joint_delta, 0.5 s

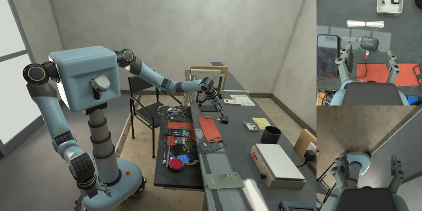R joints 30 0 87 0 -115 0, 513 -241 34, -1 0 -100, 0 -100 0, 104. L joints 29 42 84 19 -88 40, 552 605 140, 34 39 -86, 75 -66 0, 84. Torso joints 412. Camera 1007 -306 732, -66 56 -49, 65 76 -1

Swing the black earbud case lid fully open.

L487518475550561424492
